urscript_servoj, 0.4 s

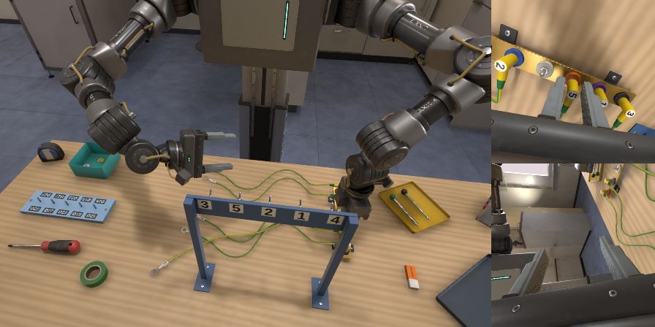R joints 66 27 -74 82 -58 49 105, 464 -15 245, -50 84 -23, 36 -5 -93, 70. L joints 89 40 -124 103 -56 -9 -106, 468 317 51, 0 0 -100, 97 23 0, 23. Torso joints 860. Camera 987 129 736, -70 -13 -70, -19 98 0
servoj([1.1509, 0.4636, -1.2887, 1.4303, -1.0169, 0.8496, 1.8358]) # right
rq_move(92) # right
servoj([1.5470, 0.7028, -2.1689, 1.8061, -0.9740, -0.1516, -1.8490]) # left
rq_move(202) # left
set_torso([0.860])

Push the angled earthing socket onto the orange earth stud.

servoj([1.5923, 0.7171, -2.1559, 1.8548, -1.0144, -0.1354, -1.8172]) # left
rq_move(207) # left
